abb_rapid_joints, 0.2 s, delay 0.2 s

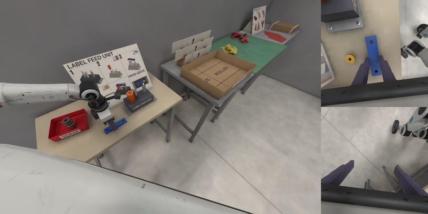R joints 148 -6 116 99 32 74 110, 334 -496 342, 0 0 -100, 0 100 0, 128. L joints 82 73 -107 116 -103 69 8, 365 346 14, -1 0 -100, -61 -79 0, 31. Torso joints 382. Camera 144 19 545, 61 15 -78, 24 -97 0
T_ROB_R: MoveAbsJ [148.1,-6.4,115.6,98.7,32.5,74.3,110.4], vmax, fine, tool0;
T_ROB_R: g_MoveTo 128.0;
T_ROB_L: MoveAbsJ [81.9,72.7,-107.0,115.6,-103.3,69.1,8.3], vmax, fine, tool0;
T_ROB_L: g_MoveTo 31.1;
Set_torso [382.0];

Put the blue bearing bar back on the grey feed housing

T_ROB_L: MoveAbsJ [85.8,75.1,-103.6,118.6,-99.4,75.3,7.5], vmax, fine, tool0;
T_ROB_L: g_MoveTo 0.5;
